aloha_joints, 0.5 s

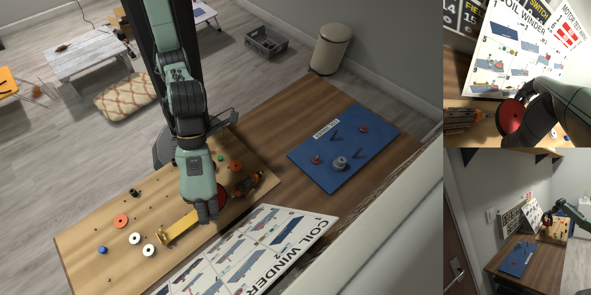R joints -4 17 105 -8 -86 11, 667 27 91, 0 0 -100, 99 -16 0, 84, tips 19 3 149, 31 106 150, 8 106 150, -13 51 68. Torso joints 697. Base. Camera 902 35 673, -54 9 -84, 23 97 -5
[-0.062, 0.292, 1.834, -0.138, -1.494, 0.191, 0.73, 0.019, 0.003, 0.149, 0.031, 0.106, 0.150, 0.008, 0.106, 0.150, -0.013, 0.051, 0.068, 0.697, 0.000, 0.000, 0.000]

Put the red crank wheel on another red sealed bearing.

[-0.327, 0.276, 1.858, -0.288, -1.548, 0.416, 0.60, 0.020, 0.030, 0.148, 0.030, 0.091, 0.150, 0.008, 0.093, 0.148, -0.013, 0.051, 0.068, 0.697, 0.000, 0.000, 0.000]
